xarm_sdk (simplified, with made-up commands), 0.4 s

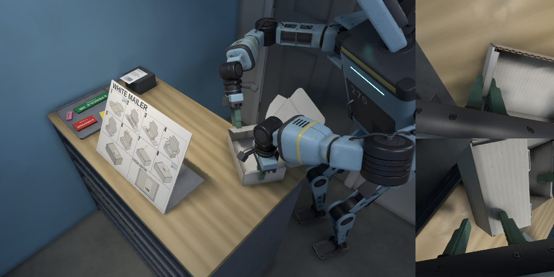R 548 -152 77, 3 55 -84, 5 83 55, 51. L 541 90 48, 0 1 -100, -7 -100 -1, 9. Base. Camera 863 635 836, -17 -69 -71, -97 26 -2
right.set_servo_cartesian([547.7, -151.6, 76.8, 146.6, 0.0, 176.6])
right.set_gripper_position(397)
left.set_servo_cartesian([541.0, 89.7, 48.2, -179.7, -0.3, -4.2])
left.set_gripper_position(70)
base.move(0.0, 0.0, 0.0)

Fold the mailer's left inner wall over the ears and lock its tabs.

right.set_servo_cartesian([549.7, -126.4, 70.0, 161.3, 0.0, 176.6])
right.set_gripper_position(360)
left.set_servo_cartesian([541.1, 88.8, 48.2, -179.9, -0.2, -4.6])
left.set_gripper_position(3)
